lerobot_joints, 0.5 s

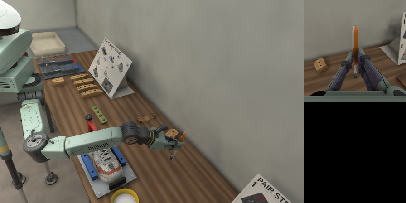R joints 70 90 -74 78 -87 41 -7, 945 -273 205, 89 19 -42, 21 -98 0, 12. Torso joints 603. Base. Camera 706 -889 916, 12 78 -61, 99 -5 13
{"j1.pos": 70.3, "j2.pos": 90.1, "j3.pos": -73.7, "j4.pos": 78.0, "j5.pos": -86.9, "j6.pos": 41.3, "j7.pos": -7.1, "grip.pos": 10, "t1.pos": 603.3, "forward.pos": 0.0, "left.pos": 0.0, "turn_left.pos": 0.0}

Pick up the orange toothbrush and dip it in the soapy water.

{"j1.pos": 70.4, "j2.pos": 90.2, "j3.pos": -73.6, "j4.pos": 78.2, "j5.pos": -86.9, "j6.pos": 41.3, "j7.pos": -7.0, "grip.pos": 0, "t1.pos": 603.3, "forward.pos": -37.5, "left.pos": 22.8, "turn_left.pos": -5.1}
